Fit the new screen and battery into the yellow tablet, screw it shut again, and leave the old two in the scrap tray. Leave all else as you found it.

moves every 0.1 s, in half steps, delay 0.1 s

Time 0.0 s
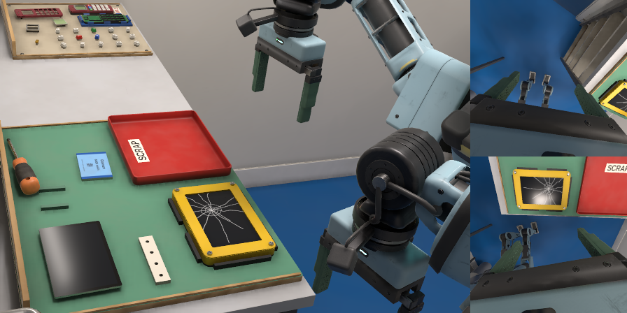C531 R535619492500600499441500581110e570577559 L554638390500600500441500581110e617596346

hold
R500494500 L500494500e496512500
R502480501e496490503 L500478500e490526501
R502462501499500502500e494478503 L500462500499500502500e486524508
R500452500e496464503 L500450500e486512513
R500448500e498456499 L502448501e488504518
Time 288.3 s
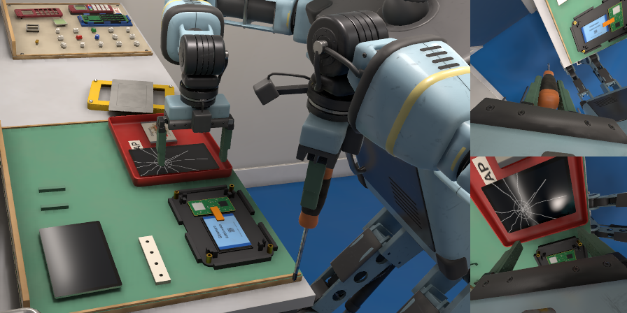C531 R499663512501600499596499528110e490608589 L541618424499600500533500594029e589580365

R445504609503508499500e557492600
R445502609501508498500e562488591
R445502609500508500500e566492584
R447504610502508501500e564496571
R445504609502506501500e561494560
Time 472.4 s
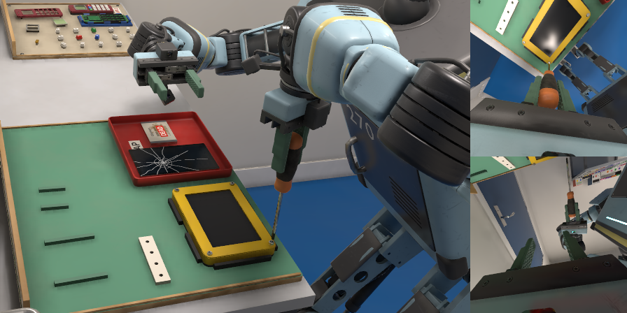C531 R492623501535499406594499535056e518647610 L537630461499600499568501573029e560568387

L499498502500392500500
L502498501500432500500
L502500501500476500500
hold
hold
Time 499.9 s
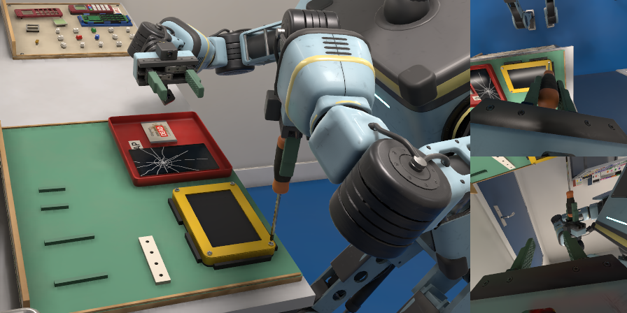C531 R492623501535499406594499535056e518647610 L537631461501600501501501400029e552591386

L477494492498436499500
L463494484498424499500
L448494478499422502500e509482496
L438494475499422502500e506486497
L435496474500424500500e504486502
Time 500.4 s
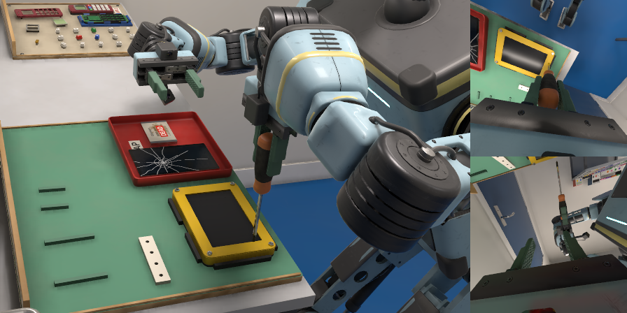C531 R492623501535499406594499535056e519647610 L529629458500600501551501414029e553588385

L436502474500424500500
L442500477500422500500
L457500483499422502500
L472506489497430501500
L487504495498456499500
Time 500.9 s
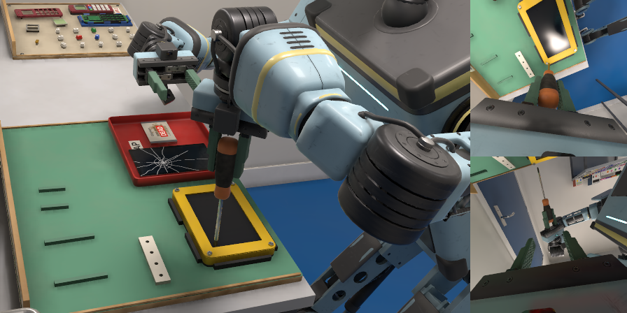C531 R492623501535499406594499535056e518648610 L513629452499600501596501471029e553586386

L496502498500484500500
hold
hold
L498504504
L497508505
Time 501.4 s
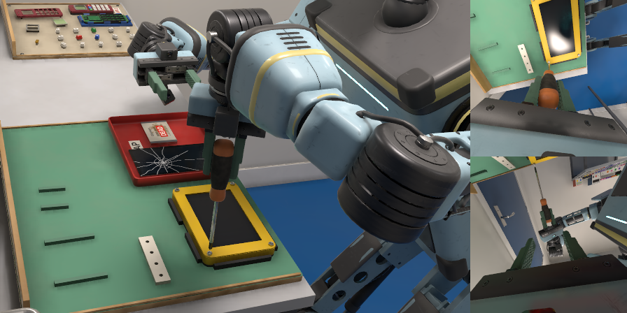C531 R492623501535499406594499535056e518648610 L511630451499600500599501490029e553586386

L498512504
L502514501500506500500
L503510499500538500500e502502496
L500510500501568498500
L498510499501554498500
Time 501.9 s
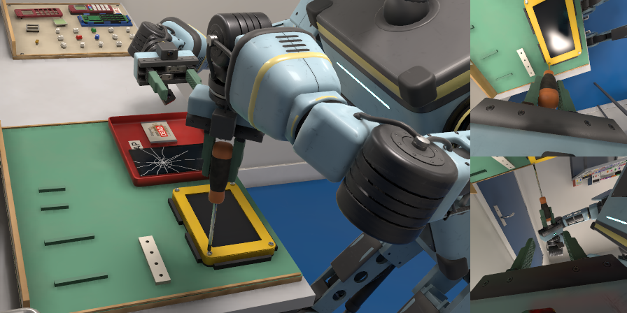C531 R492622501535499406594499535056e518647610 L511631452498600500596502472029e553586386

hold
hold
hold
L500504500
L500496500501494498500
L500492500500462500500
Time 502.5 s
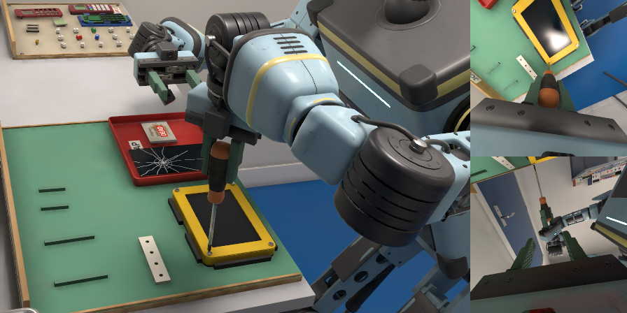C531 R492623501535499406594499535056e519647610 L511631452499600501590501457029e552587386

L500488500500434500500
L501492498500450500500
L501498498500480500500
L500500500
hold
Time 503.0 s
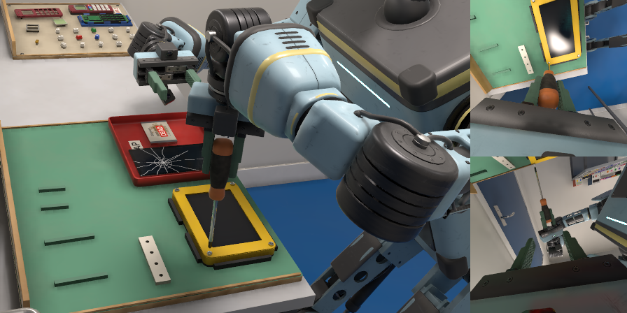C531 R492623501535499406594499535056e518647610 L511630452499600501599501490029e553586386

hold
hold
L502502496
L503506495e504498497
L502508496e505498496
L500508500500502500500
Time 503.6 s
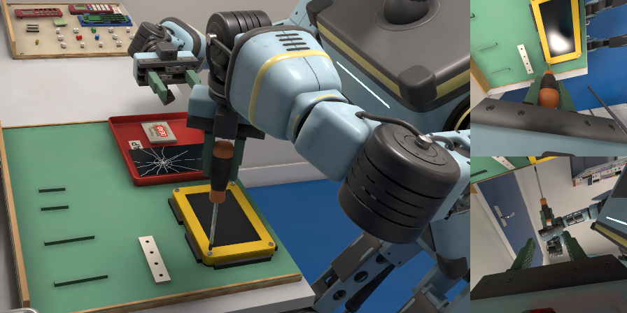C531 R492623501535499406594499535056e518647610 L511631451499600501599501490029e553586386

L500510500500508500500
L500510500500518500500
L498506499500542500500
L498504499500560500500
L498504499499548502500
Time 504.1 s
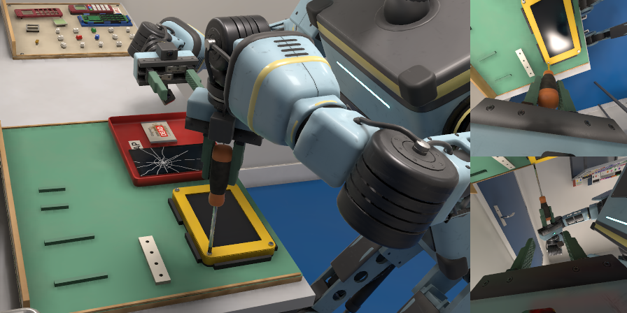C531 R492623501535499406594499535056e518647610 L511632451499600501597501476029e553587386

hold
hold
L500504500500490500500e501492503
L502502501500468500500
L502502501500470500500
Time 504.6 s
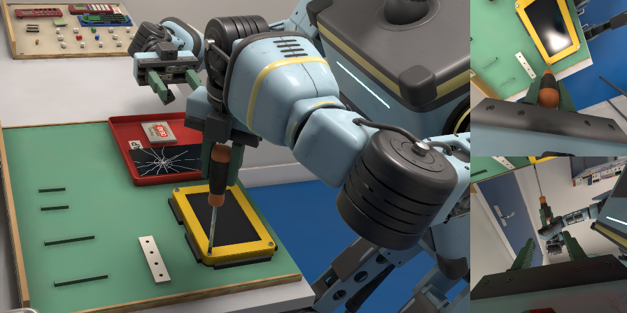C531 R492623501535499406594499535056e518647610 L511632451499600501595501468030e553588386

hold
hold
L500502500500504500500
L500502500500508500500
hold
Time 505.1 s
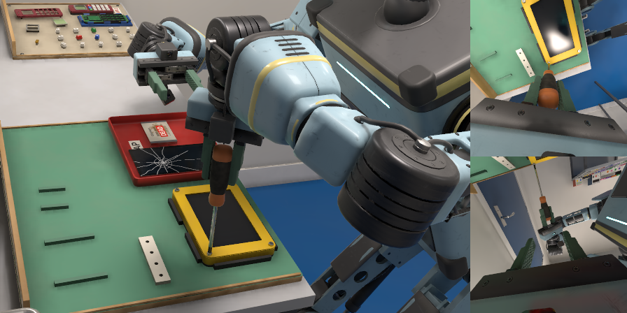C531 R492623501535499406594499535056e518647610 L511632451499600501597501475030e553587386

hold
L500498500
L498494499
L498490499
L500490500
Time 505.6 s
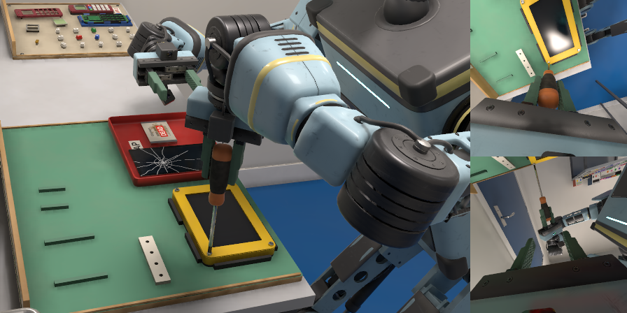C531 R492623501535499406594499535056e518647610 L511632451499600501596501474030e553587386

hold
L500496500
hold
hold
hold
L499500502500496500500
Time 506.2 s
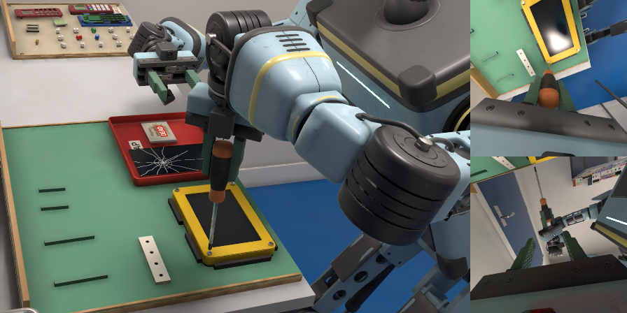C531 R492623501535499406594499535056e518647610 L511630451499600501596501474030e553586386

L500494504500470500500
L498488508500442500500
L496486516500430500500e494476515
L494486524498426499500e491470520
L491484529498426499500e486474526
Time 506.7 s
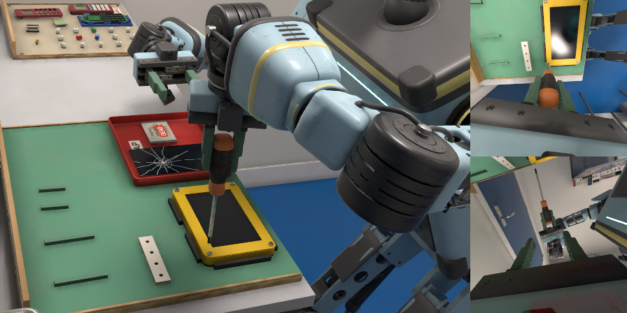C531 R492623500535499406594499535056e518647610 L511628454499600500599501516030e553583387

L489486533500426500500e486478526
L488486534500426500500e485474531
L487486536500426500500e485470535
L488484539500428500500
R501500498 L488486539500428500500
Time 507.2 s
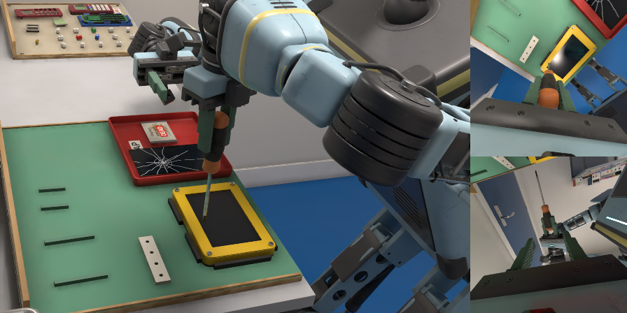C531 R492623501535499406594499535056e518647610 L508624463499600499566501575030e549576396

R506500485 L487492536500426500500
R512500470 L486498534500426500500
R519500453 L488498530500426500500e493480530
R522498443 L491498525500428500500e496476528
R521500450 L495498518500428500500e499478522
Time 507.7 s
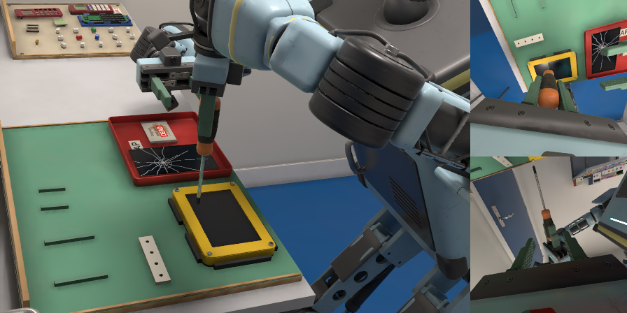C531 R495623493536499407593499536056e516649607 L505623472500600499503501600030e545571405

R516500463 L496500511500432500500e500484516
R509500480 L497500505500456500500e501492507
hold
L500500500
hold
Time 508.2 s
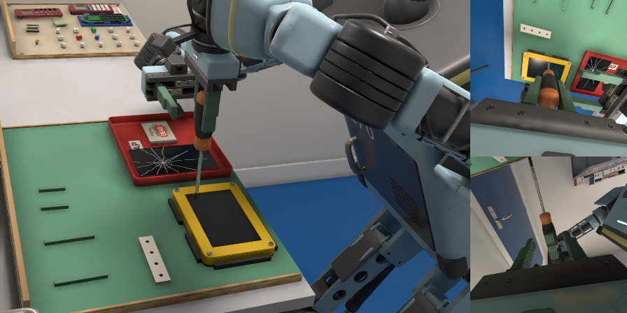C531 R498623486536499407593499536056e513650601 L504623474500600499464501593030e545567409

R501500498
R507500483
R515498465
R522498448
R523500442
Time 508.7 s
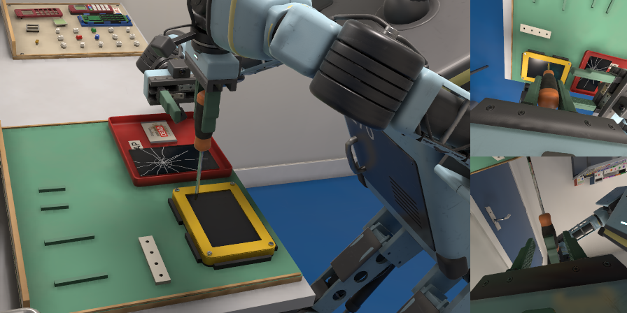C531 R500622481536499407593499536056e512651599 L504623475500600499465501594030e545567409

R520500451
R513500464
R508500481
hold
hold
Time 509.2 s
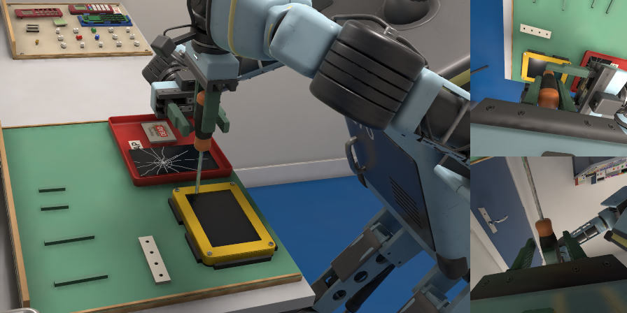C531 R504622471536499407593499536056e508652590 L504623474500600499465501594030e545567409

hold
R498500499500500500460
R498500499500500500460
R500500500500500500460
R500500500500500500465
hold
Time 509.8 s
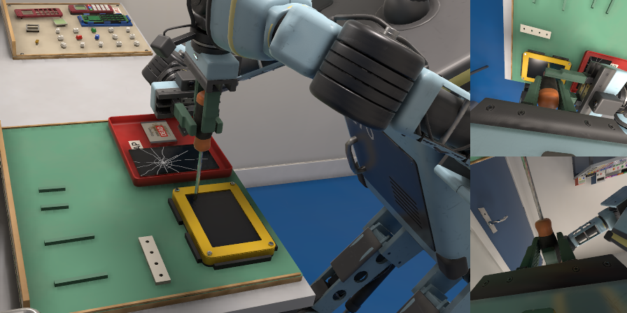C531 R504622471536499407593499536032e508652590 L504623474500600499465501594030e545567409

hold
L500500500500500500527
hold
hold
hold
hold
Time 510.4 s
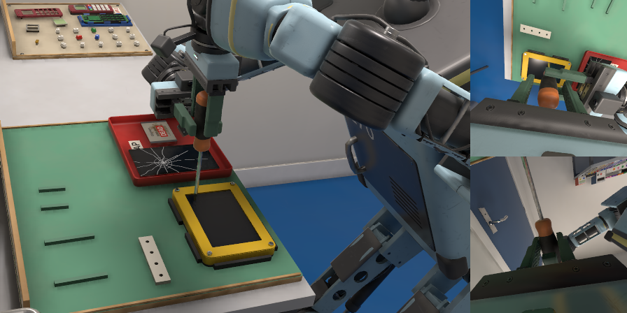C531 R504622471536499407593499536032e508652590 L504623474500600499465501594057e545567409

hold
L500490500
L500470500
L500446500
L500424500
L506418489e521464503
L517428468e532466483
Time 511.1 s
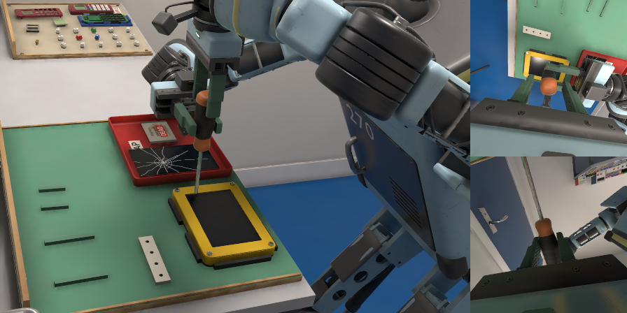C531 R504622471536499407593499536032e508652590 L504612474500600499465501593057e547563410

R491504504505500503500 L529452443e538482455
R472512510515500506500 L540482422e545498431
R447524517528500511500 L546500411e553508420
R422534526539498517500 L548506408e557514420
R406538535549498520500 L547506409e560518423
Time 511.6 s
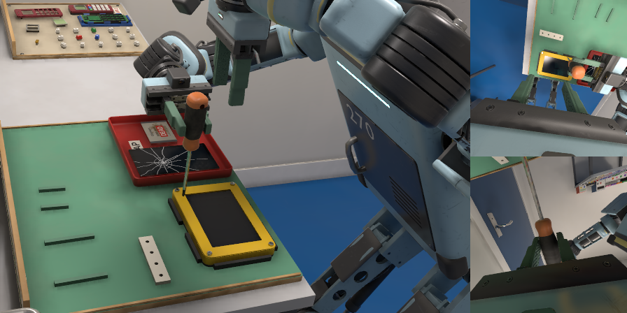C531 R498625473535511407593499536032e505647592 L512602458500600499465501594057e558560397

R394542540556498523500 L547506409e564520428
R390544543557500524500 L548506408e570524431
R391542545556500523500 L548506408e570526438
R390540547557498524500 L548506412e571528445
R388540546557498524500 L545506417e570528451
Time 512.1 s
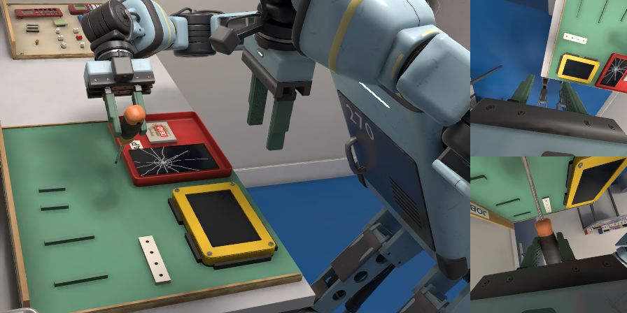C531 R470636484530560425593499537032e493628587 L525603433499600499465501594057e576565377

R388540546557498524500 L537504429
R388538546557498524500 L527502446
R388540546557498524500 L518502467
R391540545557498524500
R410546540548498521500 L501500498
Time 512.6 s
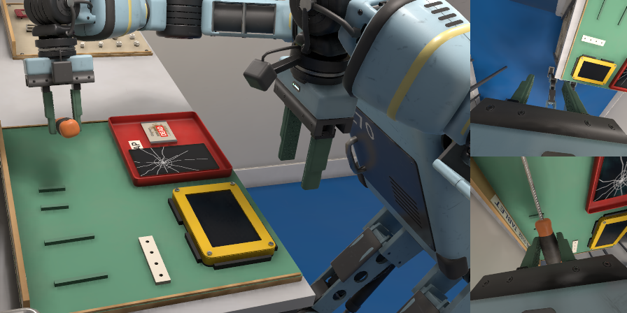C531 R443645496516592463593499538032e486612568 L533604417500600499464501593057e590572368

R437556527533498515500
R465570515519498508500
R486578504507498504500
R496572498
R501556498
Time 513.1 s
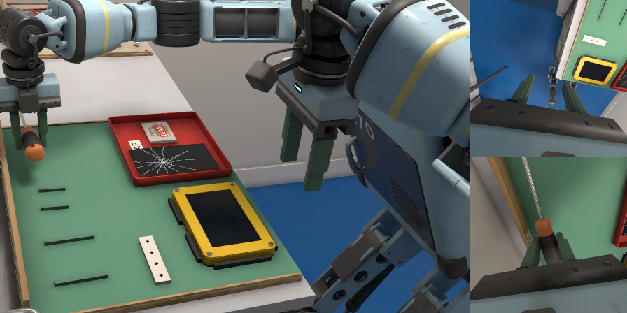C531 R425662504504600494592498538032e486611553 L534604416500600498465501593057e590572368

R501538498
R501528498
R501516498
hold
R500500500
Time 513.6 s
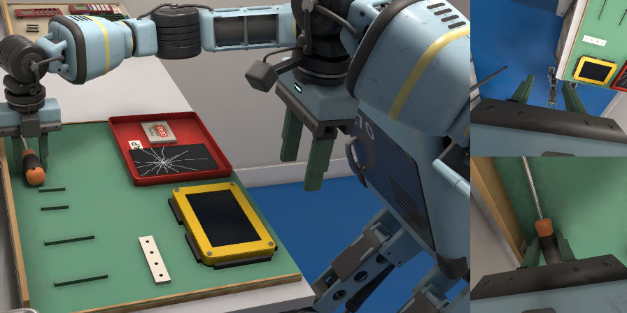C531 R425672504503600494592499538032e486616552 L534604416500600498464501593057e590572368

hold
hold
R500502500
R500504500
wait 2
R500502500500500500510
R500500500500500500509
R500498500
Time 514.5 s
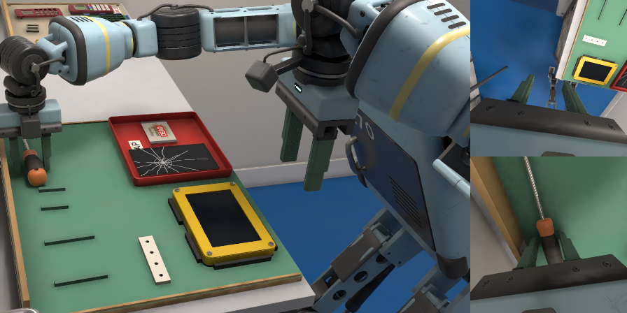C531 R425673504503600495592499538042e486616552 L534604416500600499464501593057e590572368

R500494500
R500486500
R500472500
R500452500
R502434501
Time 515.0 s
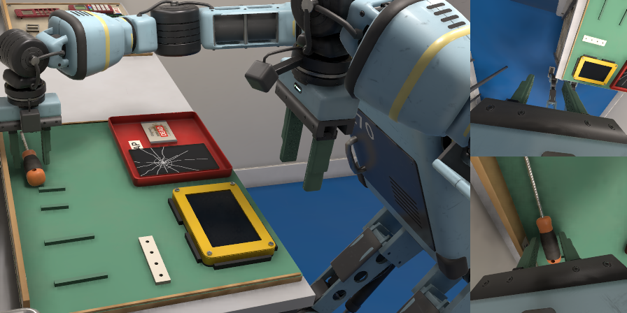C531 R425668504503600494592499538041e486615553 L534604416500600499464501593057e590572368

R513424505
R528426511
R544436519 L500500500
R554448522
R549462520
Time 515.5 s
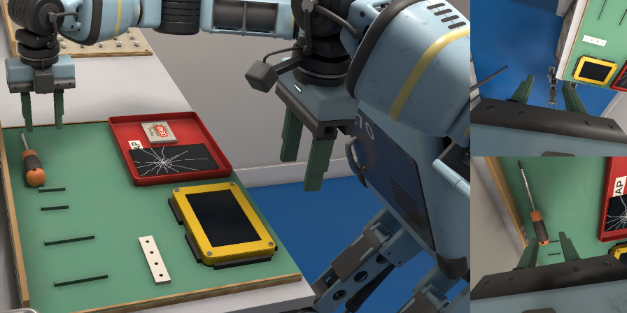C531 R433649507503600494592500538041e485608562 L534604416500600499464501593057e590572368

R538474514
R519488508
hold
hold
hold
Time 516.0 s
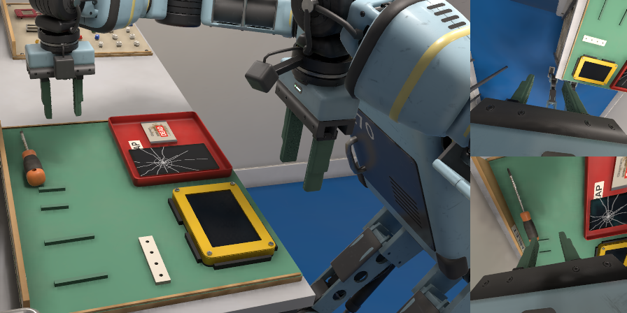C531 R439645509503600494592499538041e486607571 L534604416500600499464501593057e590572368

hold
hold
hold
hold
hold
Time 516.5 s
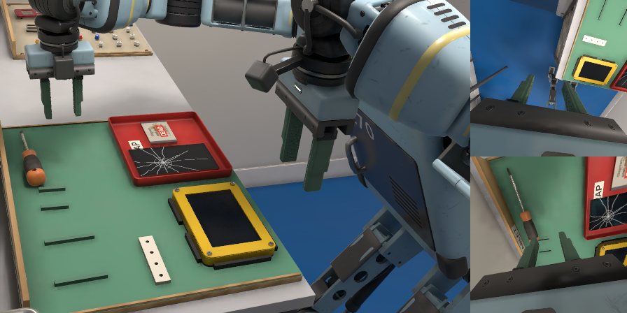C531 R439645509504600494592499538041e486607571 L534604416500600498464501593057e590572368

hold
hold
hold
hold
hold
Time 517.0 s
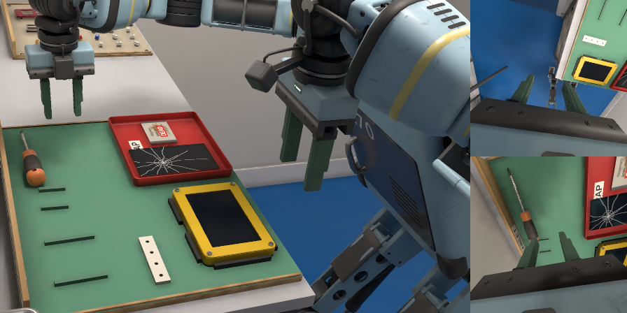C531 R439645509504600494592499538041e486607571 L534604416500600498464501593057e590572368

done
